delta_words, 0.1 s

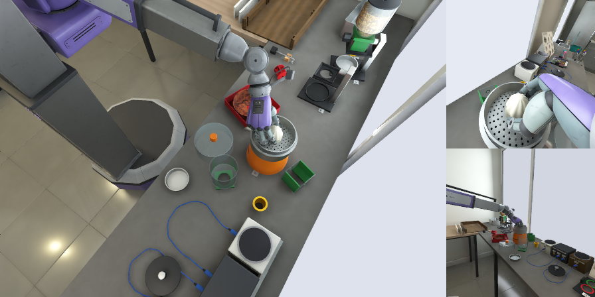R 147 681 381, 43 89 -15, -32 0 -95, 43, tips 18 16 122, 24 74 123, 5 74 123, -8 29 64, -17 31 56. Base. Camera 849, -1 90 44, 100 2 0

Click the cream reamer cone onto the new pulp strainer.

R right 1 up 2 tipaway 0 close 15t502538486i498480496m500479493r499500499l500500501 B500500500
